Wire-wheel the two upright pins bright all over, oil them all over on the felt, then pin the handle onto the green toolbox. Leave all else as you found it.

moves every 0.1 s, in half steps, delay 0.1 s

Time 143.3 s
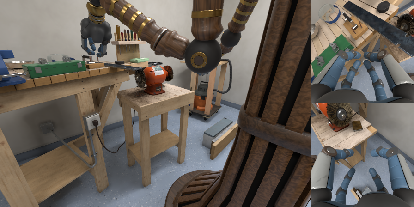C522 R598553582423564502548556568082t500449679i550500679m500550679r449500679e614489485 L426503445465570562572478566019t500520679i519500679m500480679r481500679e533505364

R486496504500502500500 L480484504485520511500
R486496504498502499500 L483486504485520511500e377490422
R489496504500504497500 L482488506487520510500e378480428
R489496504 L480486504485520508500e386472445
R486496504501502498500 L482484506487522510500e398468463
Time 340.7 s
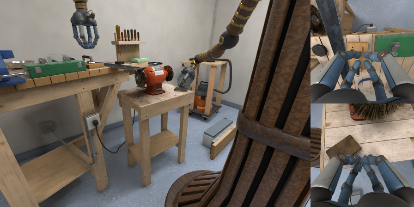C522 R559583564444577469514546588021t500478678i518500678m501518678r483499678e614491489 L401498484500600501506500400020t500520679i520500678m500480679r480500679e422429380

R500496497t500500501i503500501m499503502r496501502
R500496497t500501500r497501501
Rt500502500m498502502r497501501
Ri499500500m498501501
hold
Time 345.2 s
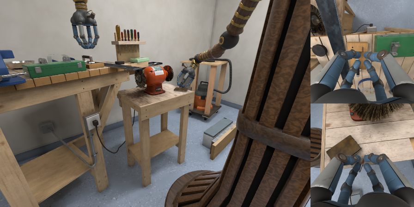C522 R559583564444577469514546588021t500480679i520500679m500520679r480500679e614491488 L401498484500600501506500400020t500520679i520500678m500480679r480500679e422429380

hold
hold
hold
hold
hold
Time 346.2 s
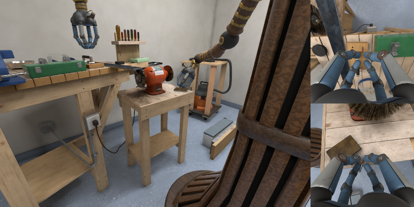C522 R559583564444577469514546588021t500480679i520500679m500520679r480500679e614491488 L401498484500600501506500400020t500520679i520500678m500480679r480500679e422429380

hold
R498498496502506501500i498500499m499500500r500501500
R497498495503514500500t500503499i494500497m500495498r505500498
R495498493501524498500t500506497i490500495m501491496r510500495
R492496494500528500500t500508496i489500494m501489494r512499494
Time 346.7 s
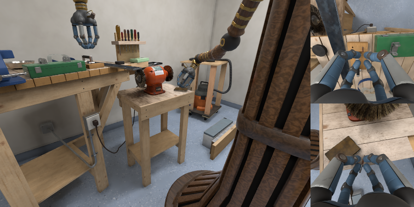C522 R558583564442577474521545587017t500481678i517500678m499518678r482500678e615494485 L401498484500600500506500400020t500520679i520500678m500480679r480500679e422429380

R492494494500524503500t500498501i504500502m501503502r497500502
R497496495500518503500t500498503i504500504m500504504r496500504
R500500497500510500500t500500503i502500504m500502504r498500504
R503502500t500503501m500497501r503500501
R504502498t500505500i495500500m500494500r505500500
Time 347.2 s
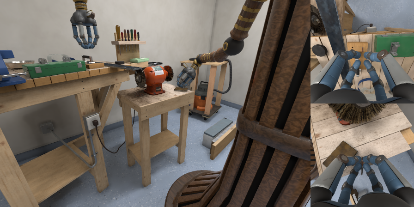C522 R557582563438577485536545582013t500484679i516500679m500517679r484500679e615500474 L401498484500600501506501400020t500520679i520500678m500480679r480500679e422429380

R504500498t500506500i494500500m500494500r506500500
Ri494500500m500494500r505500500
R501500498t500506499i494500499m500493499r506500499
R501500498t500504498m500495497
R504498498t500506497i492500496m500492496r508500496
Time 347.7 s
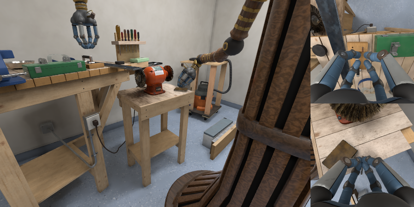C522 R558583563438577484535545582003t500488680i512500681m500511681r489500680e615500474 L401498484500600501506501400020t500520679i520500678m500480679r480500679e422429380

Rt500506497i491500496m500492496r508500496
R506498500m500492496
R507498498i492501496m501493496r507499496
hold
R501498498t500502498i497501497m501498497r502498497
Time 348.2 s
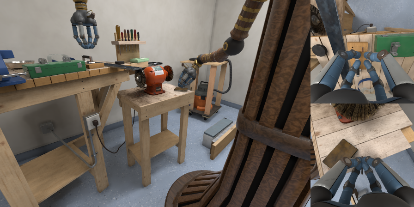C522 R559583563438577484535545582003t500489680i511500681m500511680r490500680e616500474 L401498484500600500506500400020t500520679i520500678m500480679r480500679e422429380

Rt500496498i504501498m502505498r495498498
R498496499t500491499i509500499m502510499r490498499
R497494497i509500499r490498500
Ri506500500
R500496497i503500500m500503500r497500500
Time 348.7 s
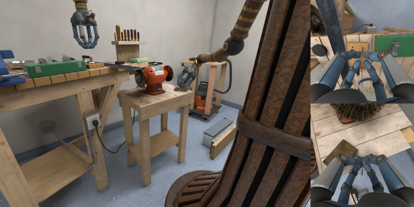C522 R558582563438577484535545582019t500481679i518500679m502519679r481498679e616500474 L401498484500600500506500400020t500520679i520500678m500480679r480500679e422429380

Rm499501500
Rm499500500r500501500
hold
Rt500501500m499499500r501501500
Rr501501500
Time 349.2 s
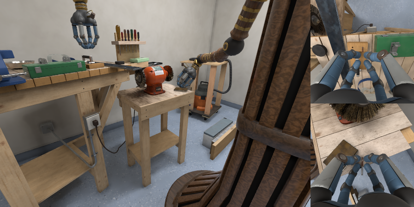C522 R558582563438577484535545582022t500480679i520500679m501521679r479499679e616500474 L401498484500600500506500400020t500520679i520500678m500480679r480500679e422429380

hold
hold
hold
hold
hold
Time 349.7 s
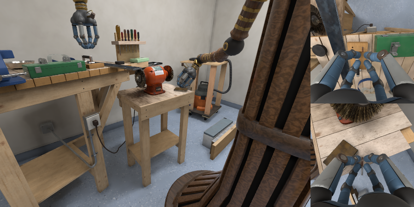C522 R558582563438577484535545582020t500481679i520500679m500520679r480500679e616500474 L401498484500600501506500400020t500520679i520500678m500480679r480500679e422429380

hold
hold
hold
hold
hold
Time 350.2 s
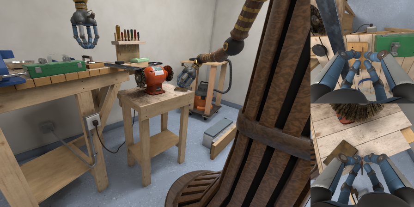C522 R558582563438577484535545582020t500481679i520500679m500520679r480500679e616500474 L401498484500600500506500400020t500520679i520500678m500480679r480500679e422429380

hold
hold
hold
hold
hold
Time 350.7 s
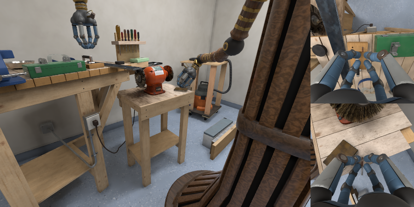C522 R558582563438577484535545582020t500481679i520500679m500520679r480500679e616500474 L401498484500600500506500400020t500520679i520500678m500480679r480500679e422429380

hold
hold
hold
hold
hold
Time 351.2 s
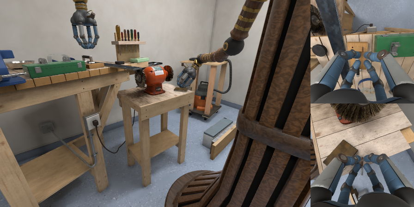C522 R558582563438577484535545582020t500481679i520500679m500520679r480500679e616500474 L401498484500600500506500400020t500520679i520500678m500480679r480500679e422429380

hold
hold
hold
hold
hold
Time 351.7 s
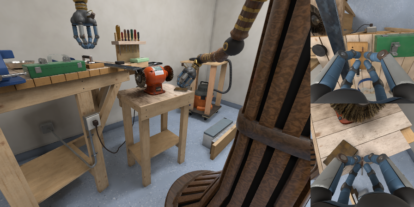C522 R558582563438577484535545582020t500481679i520500679m500520679r480500679e616500474 L401498484500600501506500400020t500520679i520500678m500480679r480500679e422429380

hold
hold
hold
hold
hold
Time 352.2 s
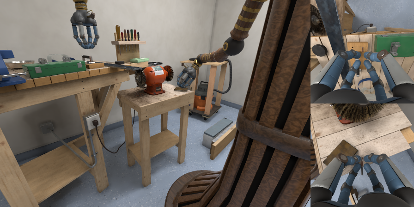C522 R558582563438577484535545582020t500481679i520500679m500520679r480500679e616500474 L401498484500600500506500400020t500520679i520500678m500480679r480500679e422429380

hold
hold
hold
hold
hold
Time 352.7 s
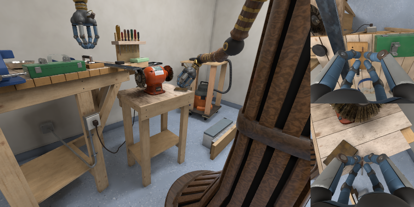C522 R558582563438577484535545582020t500481679i520500679m500520679r480500679e616500474 L401498484500600501506500400020t500520679i520500678m500480679r480500679e422429380

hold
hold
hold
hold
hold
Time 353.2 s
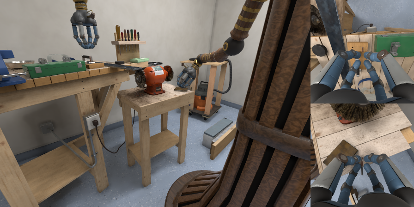C522 R558582563438577484535545582020t500481679i520500679m500520679r480500679e616500474 L401498484500600501506500400020t500520679i520500678m500480679r480500679e422429380

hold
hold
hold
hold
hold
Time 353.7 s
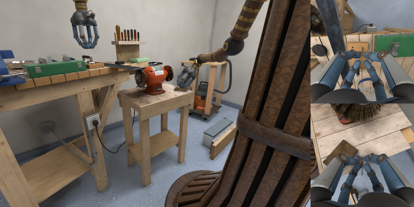C522 R558582563438577484535545582020t500481679i520500679m500520679r480500679e616500474 L401498484500600501506500400020t500520679i520500678m500480679r480500679e422429380

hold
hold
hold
R506498500t500498500i502500500m500502500r498500500
R512498502
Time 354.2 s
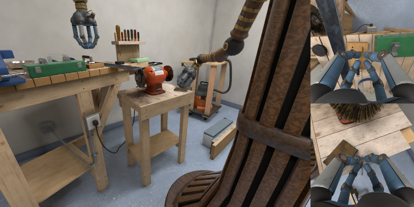C522 R558582563438577484535545582020t500481679i520500679m500520679r480500679e616500474 L401498484500600500506500400020t500520679i520500678m500480679r480500679e422429380

R519498503t500498500
R524498502e512494513
R526498504
R526498504
R520500501499500504500
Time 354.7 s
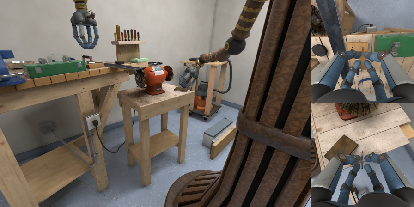C522 R564582565438577485535545582024t500478679i522500679m500522679r478500679e618500475 L401498484500600501506501400020t500520679i520500678m500480679r480500679e422429380

R516504503498500506500
R512508502496502507500
R506512500495502509500
R504514498495500512500
R504512498495502512500
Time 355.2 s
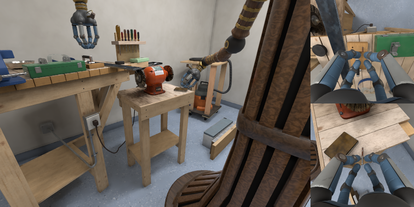C522 R567585565433572482533550580024t500478679i522500679m500522679r478500679e620498479 L401498484500600501506501400020t500520679i520500678m500480679r480500679e422429380

R501508498496502507500
R497504497499500504500
R493500496
R492500494
R494498495500500500500
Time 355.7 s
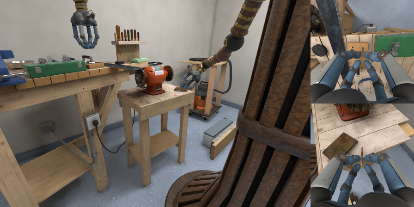C522 R566587565429567481530554579024t500478679i522500679m500522679r478500679e620495484 L401498484500600500506500400020t500520679i520500678m500480679r480500679e422429380

hold
hold
hold
hold
hold
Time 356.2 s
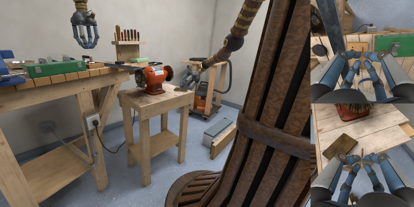C522 R565587565429567481530554579024t500478679i522500679m500522679r478500679e620495483 L401498484500600500506500400020t500520679i520500678m500480679r480500679e422429380

hold
hold
hold
hold
hold
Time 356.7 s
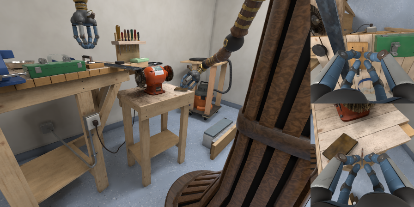C522 R565587565429567481530554579024t500478679i522500679m500522679r478500679e620495483 L401498484500600500506500400020t500520679i520500678m500480679r480500679e422429380

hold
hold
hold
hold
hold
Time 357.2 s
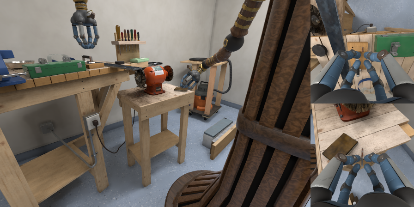C522 R565587565429567481530554579024t500478679i522500679m500522679r478500679e620495483 L401498484500600500506500400020t500520679i520500678m500480679r480500679e422429380

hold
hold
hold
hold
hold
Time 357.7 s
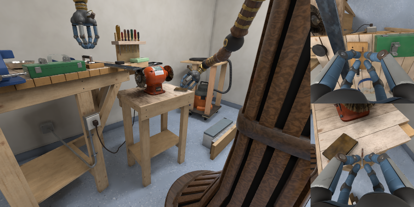C522 R565587565429567481530554579024t500478679i522500679m500522679r478500679e620495483 L401498484500600500506500400020t500520679i520500678m500480679r480500679e422429380

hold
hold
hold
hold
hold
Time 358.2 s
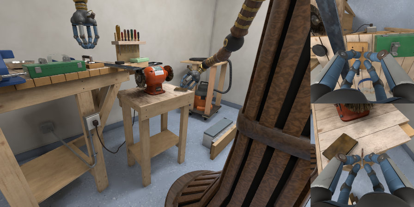C522 R565587565429567481530554579024t500478679i522500679m500522679r478500679e620495483 L401498484500600500506500400020t500520679i520500678m500480679r480500679e422429380

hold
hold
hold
Rt500502500i499500500m500499500r501500500
Rt500502499i497500499m500498499r502500499
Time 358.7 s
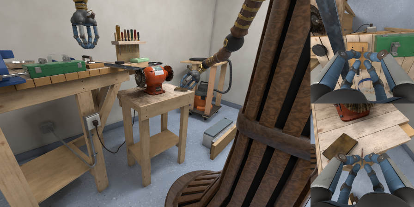C522 R565587565429567481530554579024t500478679i522500679m500522679r478500679e620495483 L401498484500600500506500400020t500520679i520500678m500480679r480500679e422429380

Rt500509496i488500494m500488494r512500494
R500496497t500501500i498500500m500497500r502500500
Rt500505497i493500496m500493496r508500496
Rt500509494i487500492m500487492r514500492
Rt500515491i480500487m500480487r520500487
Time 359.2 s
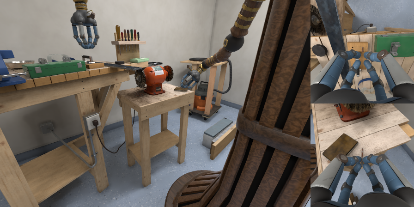C522 R565587565429567481530554579011t500484677i515500676m500515676r485500676e620495483 L401498484500600500506500400020t500520679i520500678m500480679r480500679e422429380

Rt500511494i484500490m500485491r516500490
Rt500510495i483500490m500485491
R500500497t500518488i471500479m500473480r527500480
Rt500522484i467500473m500468474r532500474
Rt500522484i467500473
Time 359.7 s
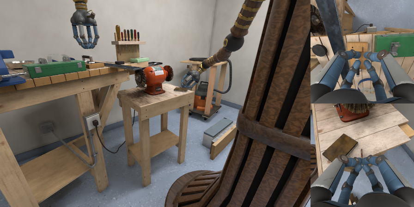C522 R565586565428567481530554579002t500489674i511501674m500511674r490500674e620495483 L401498484500600501506501400020t500520679i520500678m500480679r480500679e422429380

Ri467499473
R503498497i467497473
R503494497
R500488497
R500482497
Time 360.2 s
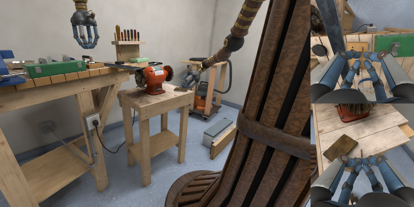C522 R565586565428567481530554579001t500489674i511502674m500510673r491500673e620495483 L401498484500600500506500400020t500520679i520500678m500480679r480500679e422429380

R500480497r529500476
R498480499
R495480496i469491475m501473477
R494478498t500520486i473497478m502474479r526501480
R493480496t500491505i511501507m502511507r488501507
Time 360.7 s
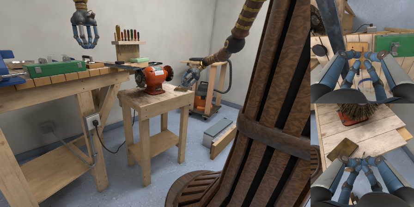C522 R564581565429568481530554579000t500490674i507498672m498508672r492499672e619497480 L401498484500600500506500400020t500520679i520500678m500480679r480500679e422429380

R493480496t500494504i507503505m501506504r493501505
R495486496t500507496i490503494m500488493r510500494
Rt500500501i504501503m500502502r497500503
Rt500506497i492501496m500492496r507500496
Rt500495503i508502505m500506504r493500504
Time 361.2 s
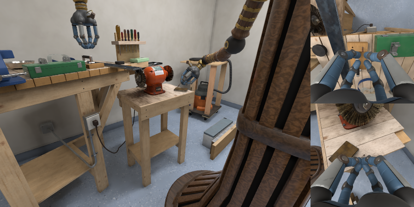C522 R563578564429567481530554579006t500487677i510498675m500512676r488500676e619498478 L401498484500600500506500400020t500520679i520500678m500480679r480500679e422429380

Rt500501500i499501500m500498499r501500500
Rt500508495i489501493m500487492r512500493
Rt500498501i502501501m500502501r497500501
Rt500503498i495501497m500495497r504500497
Rt500507496i489501493m500488493r512500493
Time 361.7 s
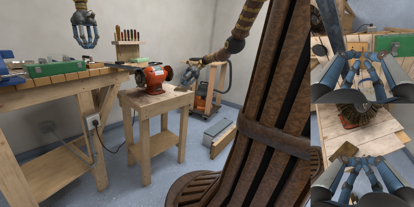C522 R563578564429567481530554579007t500486677i511499676m500513677r487500676e619498478 L401498484500600500506500400020t500520679i520500678m500480679r480500679e422429380

Rt500508496i489501494m500488494r511500494
Rt500498503i503501504m500502503r497500504
Rt500500503i502501504m500501503r498500504
Rt500501502i500501503m500499502r500500503
Rt500504500i496501500m500496500r504500500
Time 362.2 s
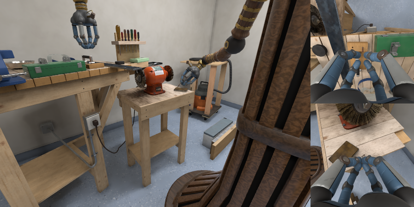C522 R563578564429567481530554579006t500488679i511499679m500513679r487500679e619498478 L401498484500600500506500400020t500520679i520500678m500480679r480500679e422429380

Rt500506500i494501500m500494500r506500500
Rm500494499r506500499
Rt500503498i497501498m500496498r504500498
Rt500507496i490501495m500489495r510500495
Rt500509495i488501493m500487493r513499493
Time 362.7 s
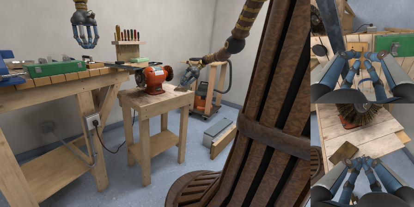C522 R563578564429567481530554579003t500490680i510499680m500512681r488501681e619498478 L401498484500600500506500400020t500520679i520500678m500480679r480500679e422429380

hold
hold
hold
hold
hold
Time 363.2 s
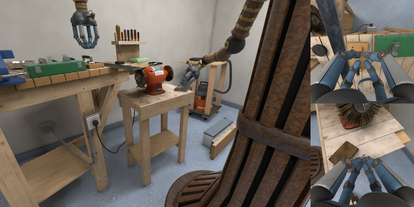C522 R563578564429567481530554579002t500490680i510500681m500511681r489500680e619498478 L401498484500600500506500400020t500520679i520500678m500480679r480500679e422429380

hold
hold
hold
Rt500507497i491500496m500491496r508500496
Rt500506497
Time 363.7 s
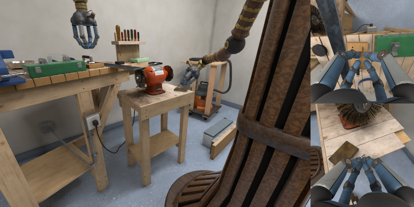C522 R563578564429567481530554579002t500490680i510500681m500511681r489500680e619498478 L401498484500600500506500400020t500520679i520500678m500480679r480500679e422429380

hold
Ri491500495m499491495
Rt500507496i490501494m500489494r511500494
Rt500508495i489501493m500488493r512500493
hold
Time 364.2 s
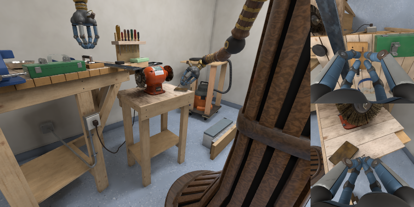C522 R563578564429567481530554579002t500490680i510500681m500512681r489501681e619498478 L401498484500600500506500400020t500520679i520500678m500480679r480500679e422429380

Ri488500493r512499494
hold
hold
hold
Rt500506497i490500495m500491495r508500495
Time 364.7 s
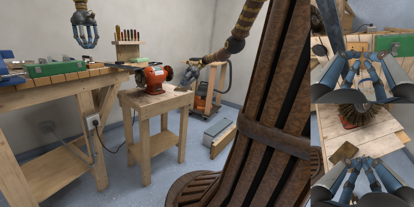C522 R563578564429567481530554579002t500490680i510500681m500511681r489500681e619498478 L401498484500600500506500400020t500520679i520500678m500480679r480500679e422429380

Ri491500496r508500496
hold
Rt500506497i491501495m499492495r508500496
hold
Ri492501495
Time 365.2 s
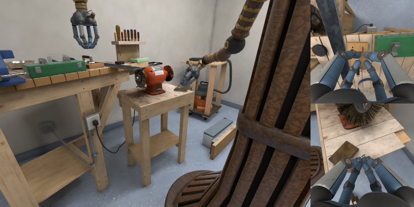C522 R563578564429567481530554579003t500490680i510501681m500512681r489501681e619498478 L401498484500600500506500400020t500520679i520500678m500480679r480500679e422429380

Rt500505497r507501496
hold
Ri492501496
hold
Rt500504497i493501496m499492496
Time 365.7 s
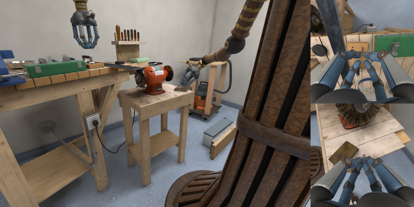C522 R563578564429567481530554579003t500490680i511501681m500512680r489501680e619498478 L401498484500600500506500400020t500520679i520500678m500480679r480500679e422429380

hold
Rt500505497i492501496m499491496r508500496
Rt500507497i490501495m500488494r511500494
hold
Ri489501494r511500494
